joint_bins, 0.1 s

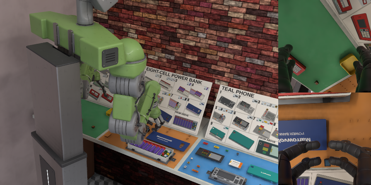R joints -34 -6 39 78 131 130 57, 446 38 43, 13 4 -99, -33 95 -1, 14, tips 19 -15 130, 18 15 130, -18 15 131, -18 -15 131. L joints 45 -30 80 62 121 147 -127, 338 456 111, 0 0 -100, 92 -39 0, 126, tips 18 74 147, 18 -74 147, -18 -74 147, -18 74 147. Torso joints 722. Base. Camera -628 -1095 1029, 58 68 -45, 77 -64 4

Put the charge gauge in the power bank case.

125 136 123 122 130 124 133 29 128 128 128 128 128 128 128 128 128 128 128 128 128 128 128 128 128 128 128 255 128 128 128 128 128 128 128 128 128 128 128 128 128 128 128 128
